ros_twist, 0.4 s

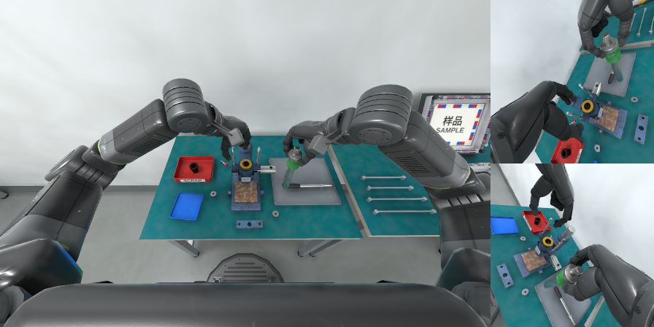R 366 -145 1090, 0 0 -100, 85 53 0, 29, tips 15 24 124, 24 68 126, 7 67 125, -10 43 56, -22 42 50. L 398 25 1079, 0 0 -100, -77 64 0, 48, tips 15 -15 124, 24 -78 125, 7 -79 125, -10 -40 66, -21 -39 59. Base. Head 0 52. Camera 70 -3 1443, 61 0 -79, 0 -100 0

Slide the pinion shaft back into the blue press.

right_twist: {linear: {x: 0.022, y: 0.167, z: 0.150}, angular: {x: 0.04, y: 0.01, z: 0.28}}
right_gripper: {position: 0.014}
right_thumb: {thumb_x: -0.005, thumb_y: 0.001, thumb_z: 0.001}
right_index: {index_x: 0.000, index_y: 0.000, index_z: 0.000}
right_middle: {middle_x: -0.002, middle_y: 0.001, middle_z: 0.004}
right_ring: {ring_x: 0.000, ring_y: 0.000, ring_z: 0.000}
right_little: {little_x: 0.000, little_y: 0.000, little_z: 0.000}
left_twist: {linear: {x: -0.062, y: 0.185, z: -0.008}, angular: {x: -0.08, y: 0.03, z: 0.72}}
left_gripper: {position: 0.048}
left_thumb: {thumb_x: 0.000, thumb_y: 0.000, thumb_z: 0.000}
left_index: {index_x: 0.000, index_y: 0.000, index_z: 0.000}
left_middle: {middle_x: 0.000, middle_y: 0.000, middle_z: 0.000}
left_ring: {ring_x: 0.000, ring_y: 0.000, ring_z: 0.000}
left_little: {little_x: 0.000, little_y: 0.000, little_z: 0.000}
cmd_vel: {linear: {x: 0.000, y: 0.000}, angular: {z: 0.000}}
head: {pan: 0.00, tilt: 0.00}
